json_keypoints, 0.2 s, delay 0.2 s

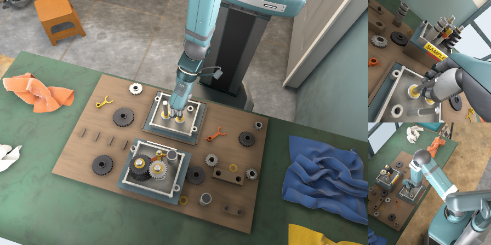R 516 -52 110, 0 0 -100, 99 -15 0, 9, tips 15 34 124, 24 57 125, 6 58 125. Base. Camera 864 81 858, -38 -13 -92, -38 93 3
{"arm": {"points": [516.4, -52.0, 230.3, 502.1, -49.8, 110.3, 530.4, -54.0, 110.3], "thumb": [14.9, 33.8, 124.0], "index": [24.1, 56.8, 125.4], "middle": [6.2, 58.2, 124.8]}, "base": [0.0, 0.0, 0.000]}

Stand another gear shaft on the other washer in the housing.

{"arm": {"points": [516.6, -52.0, 230.2, 493.5, -48.5, 110.3, 539.2, -55.3, 110.2], "thumb": [15.0, 24.1, 124.2], "index": [24.3, 69.4, 125.5], "middle": [6.5, 68.9, 125.1]}}
